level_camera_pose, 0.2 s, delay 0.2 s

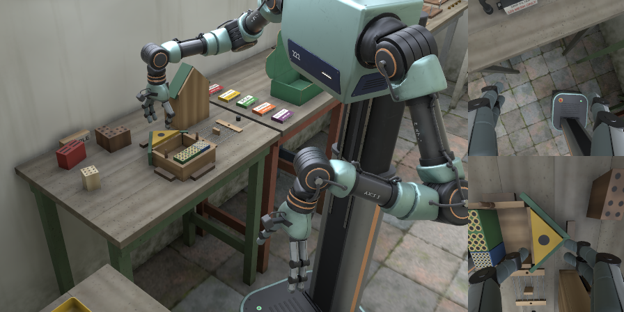R -230 828 1425, 1 100 0, -79 0 62, 55, tips 0 -36 145, 12 36 147, -12 36 147. L 117 770 735, -23 97 -11, -44 0 90, 126, tips 0 75 145, 12 -74 147, -12 -74 147. Base. Camera 1801, 2 56 83, 100 -3 0
R443707606501600500421500562055t500500500i500500500m500500500 L529693434477597489456500590126t500500500i500500500m500500500 B500500500

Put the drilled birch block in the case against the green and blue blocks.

R443707606500600500421500562054t500501500 L530692434477597489456500590126 B521485500
